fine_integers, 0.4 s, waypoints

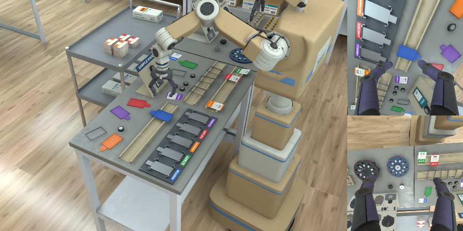R 325 -330 320, 0 1 -100, 0 100 1, 126, tips 0 -74 146, 0 74 147. L 443 395 174, -1 0 -100, 87 49 -1, 57, tips 0 37 146, 0 -36 147. Base. Camera -354 1448 1204, 43 -61 -66, -82 -57 0
32525,-32970,32037,-25,31411,140,12610,0,-7442,14610,0,7368,14672,44309,39451,17368,-15853,-27019,32,5670,0,3733,14616,0,-3597,14673,0,0,0

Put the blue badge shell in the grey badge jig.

32557,-32955,32068,-16,31401,92,12610,0,-7436,14613,0,7360,14675,45395,38547,12532,-8158,-30311,18,5808,0,3723,14663,0,-3746,14678,1,0,0
